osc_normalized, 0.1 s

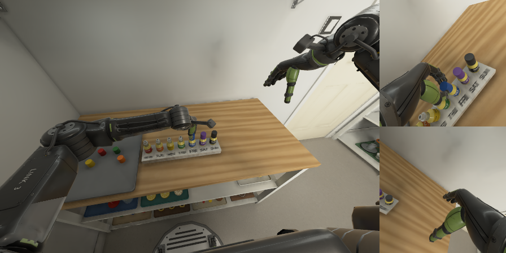R 468 -393 1120, 0 0 -100, 100 0 0, 96, tips 15 -12 123, 21 106 124, 4 106 125, -13 107 122, -28 104 102. L 500 -86 894, -1 -4 -100, -94 34 -1, 20, tips 15 -29 124, 23 -64 125, 6 -64 124, -10 -42 56, -22 -42 51. Base. Camera 103 -15 1359, 69 -11 -71, -15 -99 0

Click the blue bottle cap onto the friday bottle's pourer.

[0.000, 0.000, 0.000, 0.000, 0.000, 0.000, -1.00, 0.000, 0.000, 0.000, 0.000, 0.000, 0.000, 0.000, 0.000, 0.000, 0.000, 0.000, 0.000, 0.000, 0.000, 0.000, -0.001, 0.000, -0.022, 0.000, 0.000, 0.000, 0.90, 0.000, 0.000, 0.000, 0.000, 0.000, 0.000, 0.000, 0.000, 0.000, 0.000, 0.000, 0.000, 0.000, 0.000, 0.000, 0.000, 0.000, 0.000]
